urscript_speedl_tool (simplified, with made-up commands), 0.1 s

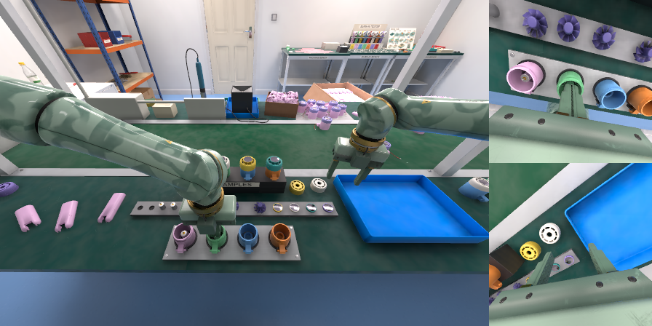R 298 362 337, 0 100 -1, 94 0 -34, 66. L -74 404 191, 1 100 0, 100 -1 0, 1. Base. Head 0 42. Camera 456, 0 67 74, 100 0 0

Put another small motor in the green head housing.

right: speedl(in_tool([0.000, 0.000, 0.000, 0.00, 0.00, 0.00]), a=5)
right: rq_move(101)
left: speedl(in_tool([0.000, 0.000, 0.000, 0.00, 0.00, 0.00]), a=5)
left: rq_move(255)
set_base([0.000, 0.000, 0.00])
set_head([0.00, 0.00])
